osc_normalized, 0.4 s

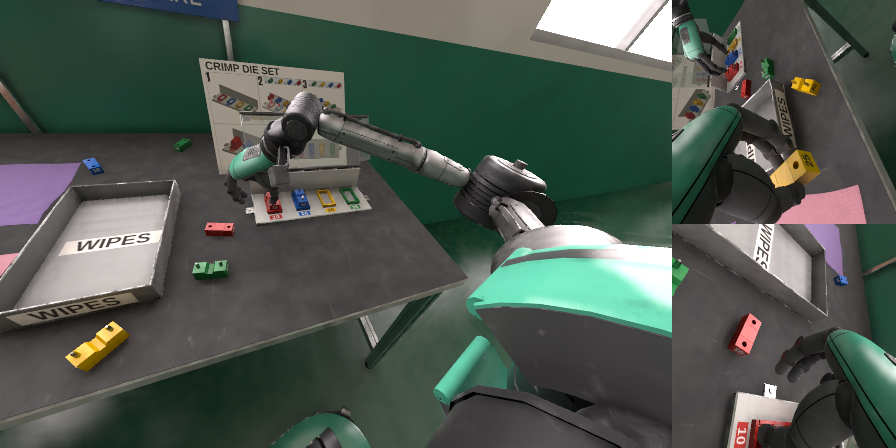R 569 -188 86, 17 -19 -97, 63 78 -4, 50, tips 15 14 124, 24 80 125, 6 80 125, -10 40 66, -21 39 60. L 468 301 134, 26 -2 -97, 9 100 0, 18, tips 17 -30 124, 25 -63 125, 7 -63 125, -11 -43 56, -22 -42 51. Base. Head -37 33. Camera 172 -54 406, 52 -51 -68, -59 -79 14

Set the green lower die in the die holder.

[-0.079, 0.141, -0.001, 0.003, -0.017, -0.384, -0.06, 0.000, 0.000, 0.000, 0.000, 0.000, 0.000, 0.000, 0.000, 0.000, 0.000, 0.000, 0.000, 0.000, 0.000, 0.000, 0.000, 0.000, 0.000, 0.000, 0.000, 0.000, 0.94, 0.000, 0.000, 0.000, 0.000, 0.000, 0.000, 0.000, 0.000, 0.000, 0.000, 0.000, 0.000, 0.000, 0.000, 0.000, 0.000, 0.000, 0.000, 0.000, 0.000]
